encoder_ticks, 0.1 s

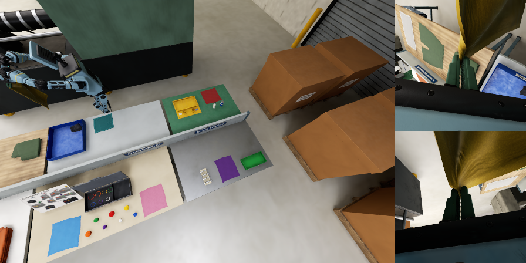R joints 121 23 -70 66 -110 94 -131, 632 -185 569, 62 0 -79, 14 98 11, 4. L joints 127 8 -80 56 -104 90 -58, 631 64 567, 61 -1 -79, -76 26 -59, 5. Torso joints 502. Base. Camera -432 2223 1829, -30 -33 -90, -81 58 6
3430,2314,1252,2801,797,3122,563,4,3496,2140,1135,2682,867,3067,1384,5,502,0,0,2048

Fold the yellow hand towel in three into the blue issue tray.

3430,2311,1252,2799,796,3121,562,6,3495,2141,1135,2680,868,3067,1383,6,502,32,-7,2115
